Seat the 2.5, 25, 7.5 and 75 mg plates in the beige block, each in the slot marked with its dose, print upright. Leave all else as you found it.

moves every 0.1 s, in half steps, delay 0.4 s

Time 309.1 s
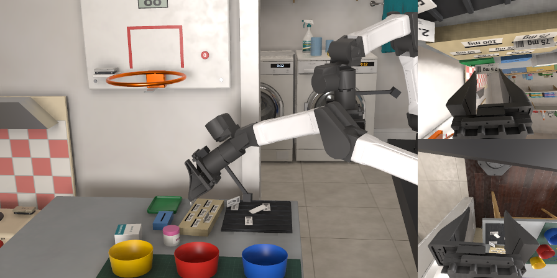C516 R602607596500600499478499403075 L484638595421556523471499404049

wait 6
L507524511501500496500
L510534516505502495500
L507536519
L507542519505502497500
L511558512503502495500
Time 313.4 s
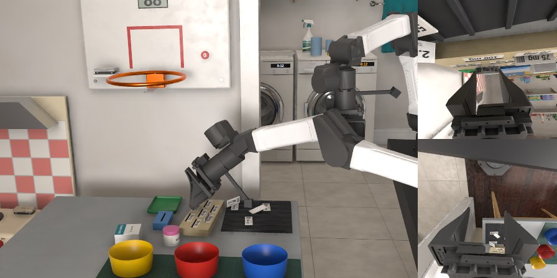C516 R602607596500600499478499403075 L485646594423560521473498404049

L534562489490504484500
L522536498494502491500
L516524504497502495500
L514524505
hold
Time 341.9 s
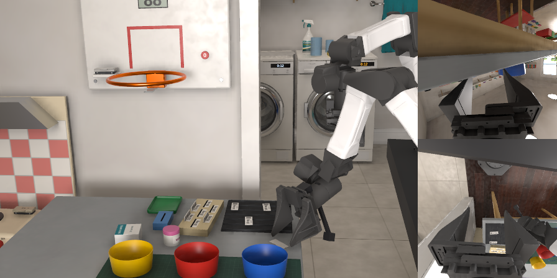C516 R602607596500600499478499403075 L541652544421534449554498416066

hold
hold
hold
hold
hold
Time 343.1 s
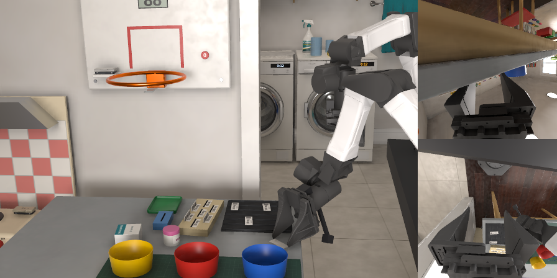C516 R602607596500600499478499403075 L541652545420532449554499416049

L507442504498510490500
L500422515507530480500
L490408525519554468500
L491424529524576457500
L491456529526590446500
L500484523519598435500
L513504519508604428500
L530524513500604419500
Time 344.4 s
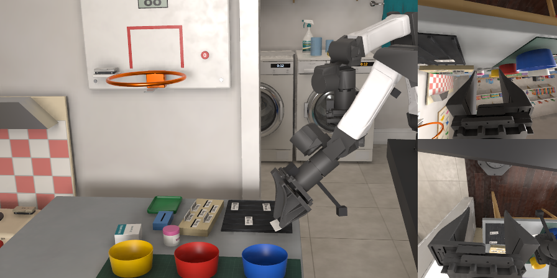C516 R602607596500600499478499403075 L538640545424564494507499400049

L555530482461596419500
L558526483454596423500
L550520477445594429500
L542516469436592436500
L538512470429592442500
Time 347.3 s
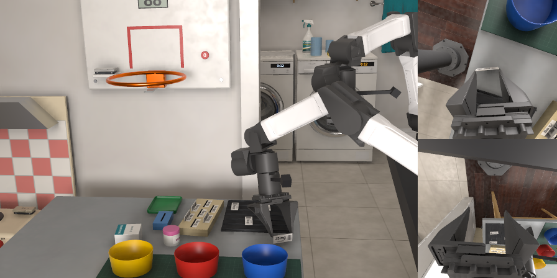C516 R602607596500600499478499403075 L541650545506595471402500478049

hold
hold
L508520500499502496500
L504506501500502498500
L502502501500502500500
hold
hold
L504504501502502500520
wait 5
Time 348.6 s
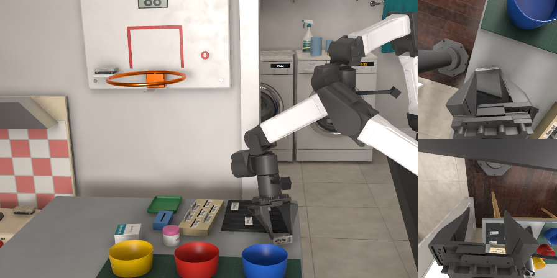C516 R602607596500600499478499403075 L541651545506596471402500478060

L490472509514502505500
L479448514527502510500
L466438527554504519500
L453430543582508531500
L445430545601508538500
L446442540607510541500
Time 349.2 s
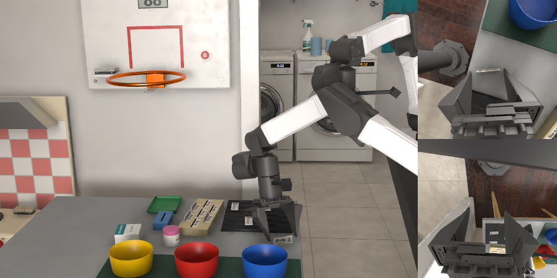C516 R602607596500600499478499403075 L541652545507596471402501478069

L452458539607512541500
L462470537605514539500
L470474535602514538500
L471468532599514539500
L472462528592512537500
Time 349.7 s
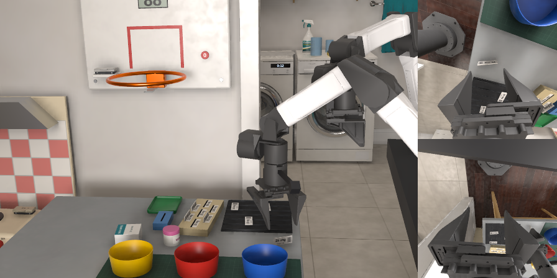C516 R602607596500600499478499403075 L540643545495600508403497478069

L476460520581512535500
L485466514563510527500
L494476510544508520500
L499478511529506515500
hold
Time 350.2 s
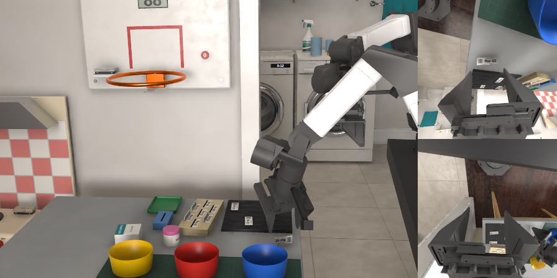C516 R602607596500600499478499403075 L540644544483583553403495476069

hold
hold
hold
hold
hold
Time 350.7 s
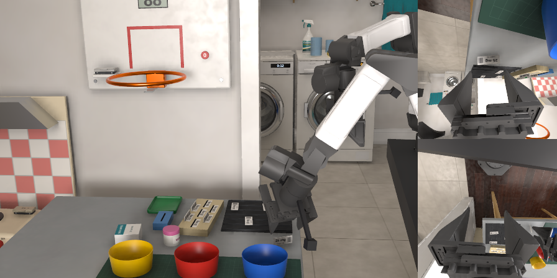C516 R602607596500600499478499403075 L541644544479570568403494477069

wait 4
L497506497505500503500
L500530494504500499500
L499544490503500497500
L501556489503498495500
L509558487
L512546491500500494500
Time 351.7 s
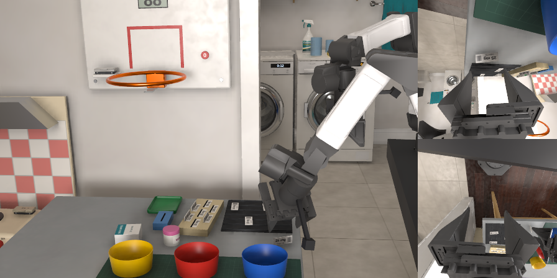C516 R602607596500600499478499403075 L540643544478569569403492477069

L511530493
L505518497
hold
hold
hold
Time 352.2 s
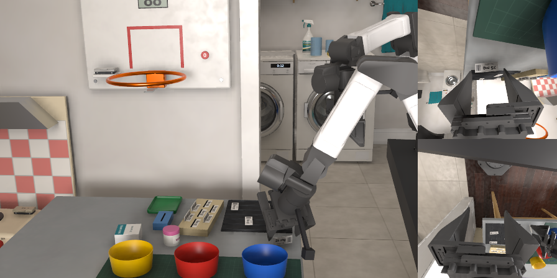C516 R602607596500600499478499403075 L540649543479569569403494476069

hold
hold
L507516496501500498474
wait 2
L507516496
hold
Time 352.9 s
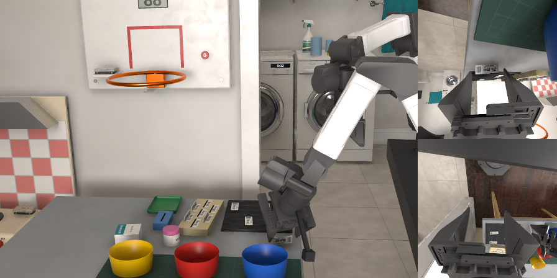C516 R602607596500600499478499403075 L540650543478569569403494476056

hold
L501472498501500498490
L492430502502496500500
L478396512500484498500
L455372526500470500500
L413390549501450506500
L385432568503432505500
L386478580503422497500
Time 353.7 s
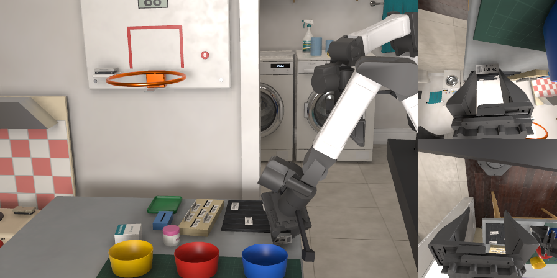C516 R602607596500600499478499403075 L540649543479569569403494476049

L387506584502416493500
L385520583502414491500
L388520580502414491500
L392520577500414494500
L397524576498414492500
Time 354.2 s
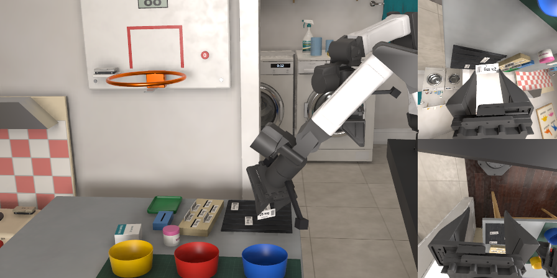C516 R602607596500600499478499403075 L529633551464567564410493457049

L403536572495416489500
L414550567494418485500
L426558558492426485500
L440562548492436485500
L454556538493450489500
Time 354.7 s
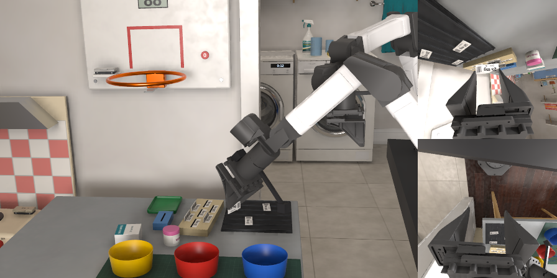C516 R602607596500600499478499403075 L510635567442567546435496424049

L466548529496466491500
L483542515
hold
L507532494494490491500
hold
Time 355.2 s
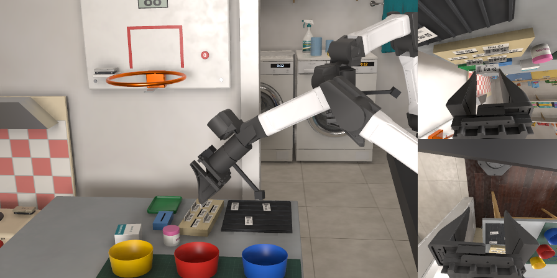C516 R602607596500600499478499403075 L492637582430567525465499406049

hold
hold
hold
hold
L508502515506502500500
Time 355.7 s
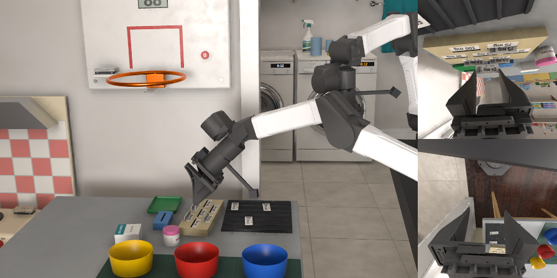C516 R602607596500600499478499403075 L488639583429568519473499404049

L510492524513506503500
L516524523512506497500
L525560516506506492500
L517546516
L516546513
L519550510
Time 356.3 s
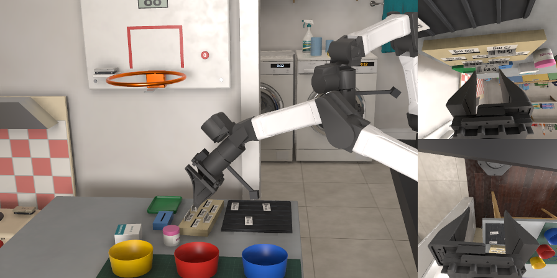C516 R602607596500600499478499403075 L490643583430569519473500404049

L518546508500502494500
L518540508
hold
hold
hold
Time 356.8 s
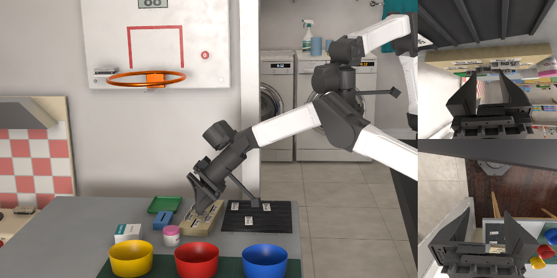C516 R602607596500600499478499403075 L490645584430568521472502404049

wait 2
L530562495486502487500
L543586481477502481500
L557606471471502474500
L561614466470504472500
L536568480482502484500
L507520496493500496500
L500508502496500499500
L500508502
L501510504
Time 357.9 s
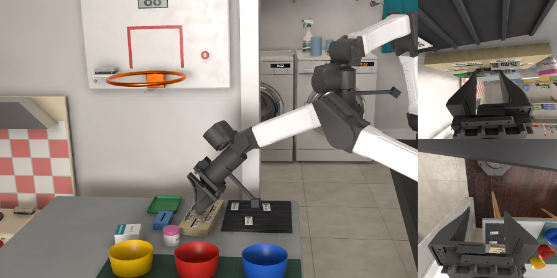C516 R602607596500600499478499403075 L490646584429568519473499404049

hold
hold
hold
hold
hold
L520554491490502492500
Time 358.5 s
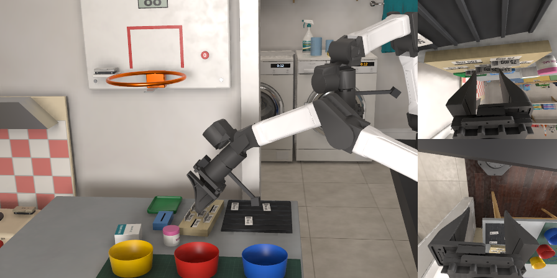C516 R602607596500600499478499403075 L490645584429568519473499404049

L536586480486502485500
L550610471482502478500
L562632461479504472500
L578650451474504463500
L590658446471504460500
L557600463481502476500
L518536483492500494500
L508520490495500497500
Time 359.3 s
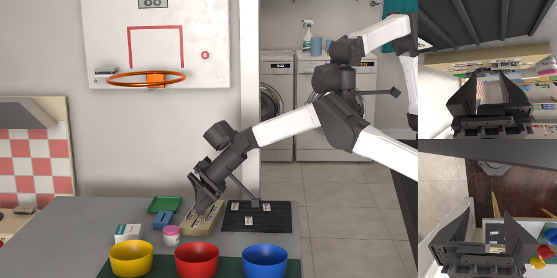C516 R602607596500600499478499403075 L490646584429568519473498404049

L504516493496500499500
L505518495
hold
hold
hold
hold
hold
L507520494495502497517
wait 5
L507490496
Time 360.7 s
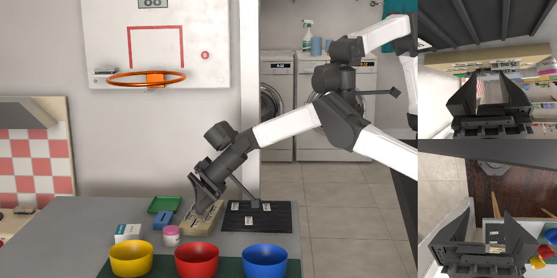C516 R602607596500600499478499403075 L489646584428567519473499404049

L510434498498500499500
L530394496497500488500
L563366494496500474500
L583366493495500462500
L594396495493500456500
L588432498494500458500
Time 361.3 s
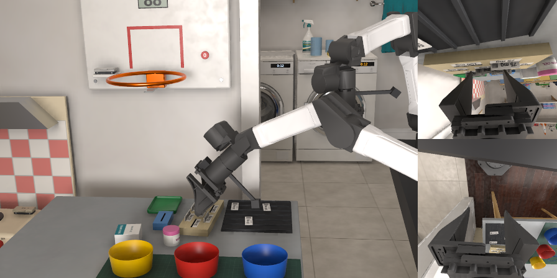C516 R602607596500600499478499403075 L490646583429568518473498404066

L574466500494500467500
L557498498
L545528497492500477500
hold
hold
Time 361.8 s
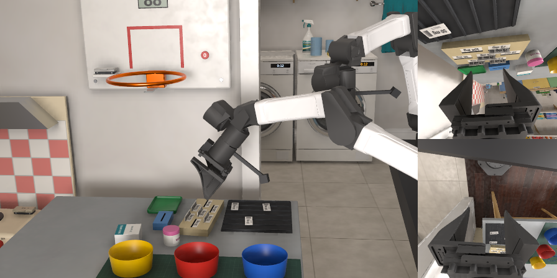C516 R602607596500600499478499403075 L497630583438577517473500404066

L521532501497502488500
hold
L512520507
hold
hold
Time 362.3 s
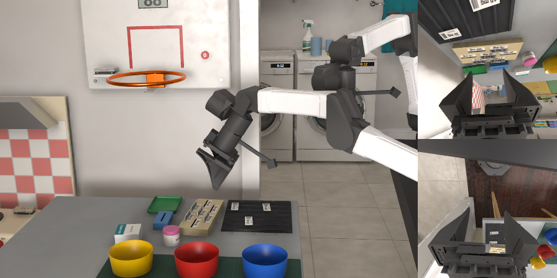C516 R602607596500600499478499403075 L502627582446583515473500404066

hold
hold
hold
hold
hold
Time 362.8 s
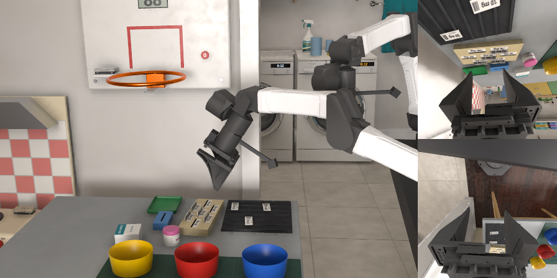C516 R602607596500600499478499403075 L503628582446583515473500404066

hold
hold
hold
hold
hold
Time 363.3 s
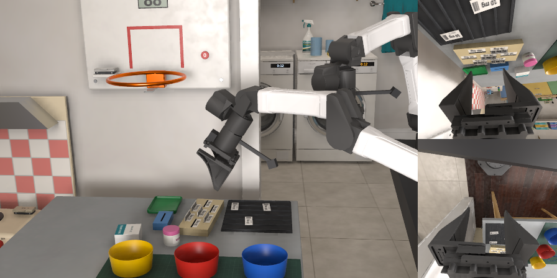C516 R602607596500600499478499403075 L503628582446583515473500404066

done
